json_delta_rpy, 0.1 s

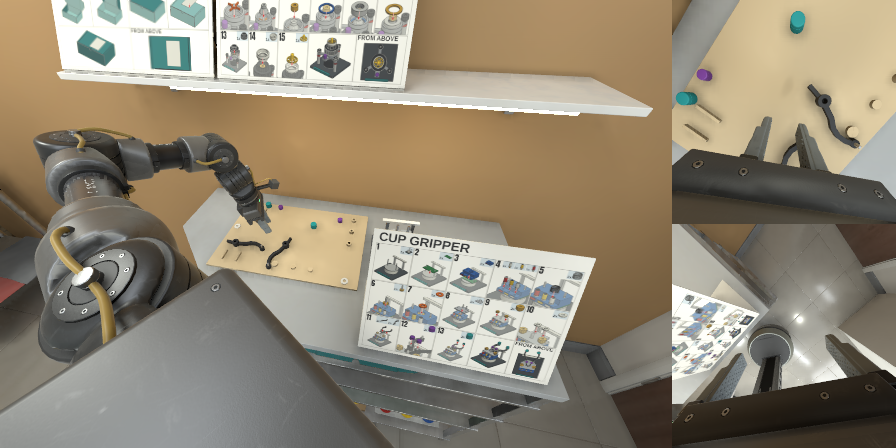R 528 -288 376, 0 0 -100, 0 -100 0, 110. L 377 624 70, 23 -7 -97, -55 -83 -7, 34. Base. Head 44 44. Camera 110 57 639, 52 49 -70, 69 -73 0

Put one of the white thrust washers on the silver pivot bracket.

{"left": {"position": {"x": -7.3, "y": 21.9, "z": -3.4}, "rotation": {"roll": -0.6, "pitch": 0.2, "yaw": 0.8}}}
